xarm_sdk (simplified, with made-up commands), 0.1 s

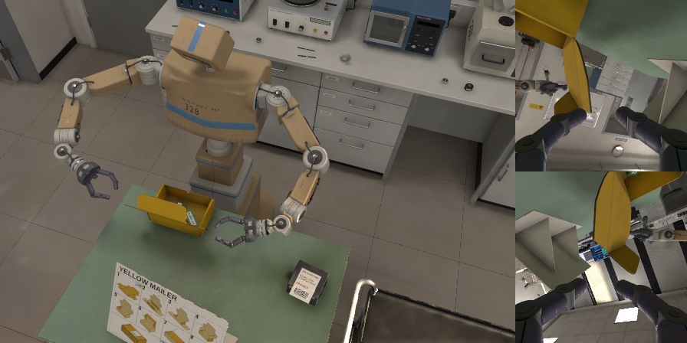R 540 -210 1088, 30 93 -21, -85 36 39, 30, tips 0 -23 146, 0 23 146. L 541 216 1021, 31 -93 -21, 85 37 -38, 30, tips 0 24 146, 0 -23 147. Base. Camera 1314 605 2506, -58 -18 -79, -31 95 1
right.set_servo_cartesian([539.8, -210.3, 1088.0, 118.1, 63.8, -172.3])
right.set_gripper_position(200)
right.move_thumb(0.0, -23.4, 146.0)
right.move_index(0.0, 22.9, 146.4)
left.set_servo_cartesian([541.0, 216.4, 1021.4, -118.5, 64.3, 172.2])
left.set_gripper_position(203)
left.move_thumb(0.0, 23.6, 146.1)
left.move_index(0.0, -23.0, 146.7)
base.move(0.0, 0.0, 0.0)

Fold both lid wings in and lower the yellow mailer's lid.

right.set_servo_cartesian([539.8, -208.1, 1035.8, 118.1, 63.8, -172.4])
right.set_gripper_position(199)
right.move_thumb(0.0, -23.6, 146.1)
right.move_index(0.0, 22.6, 146.5)
left.set_servo_cartesian([541.0, 216.5, 1021.4, -118.5, 64.3, 172.2])
left.set_gripper_position(205)
left.move_thumb(0.0, 23.1, 146.2)
left.move_index(0.0, -23.3, 146.8)
